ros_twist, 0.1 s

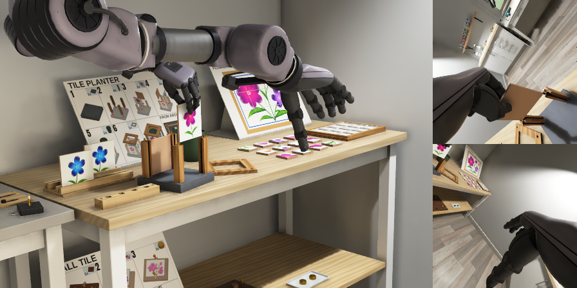R 299 -290 273, 39 -7 -92, 86 39 33, 96, tips 15 -12 123, 26 105 124, 5 106 125, -16 106 122, -40 102 103. L 475 351 215, 43 1 -90, -19 98 -8, 0, tips 15 -38 123, 21 -53 125, 5 -51 125, -12 -42 56, -28 -39 51. Base. Camera -529 -1107 494, 59 78 -21, 80 -60 -3

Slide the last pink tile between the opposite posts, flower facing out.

right_twist: {linear: {x: 0.000, y: 0.000, z: 0.000}, angular: {x: 0.00, y: 0.00, z: 0.00}}
right_gripper: {position: 0.096}
right_thumb: {thumb_x: 0.000, thumb_y: 0.000, thumb_z: 0.000}
right_index: {index_x: 0.000, index_y: 0.000, index_z: 0.000}
right_middle: {middle_x: 0.000, middle_y: 0.000, middle_z: 0.000}
right_ring: {ring_x: 0.000, ring_y: 0.000, ring_z: 0.000}
right_little: {little_x: 0.000, little_y: 0.000, little_z: 0.000}
left_twist: {linear: {x: -0.002, y: 0.003, z: -0.026}, angular: {x: 0.00, y: 0.00, z: 0.00}}
left_gripper: {position: 0.000}
left_thumb: {thumb_x: 0.000, thumb_y: 0.000, thumb_z: 0.000}
left_index: {index_x: 0.000, index_y: 0.000, index_z: 0.000}
left_middle: {middle_x: 0.000, middle_y: 0.000, middle_z: 0.000}
left_ring: {ring_x: 0.000, ring_y: 0.000, ring_z: 0.000}
left_little: {little_x: 0.000, little_y: 0.000, little_z: 0.000}
cmd_vel: {linear: {x: 0.000, y: 0.000}, angular: {z: 0.00}}
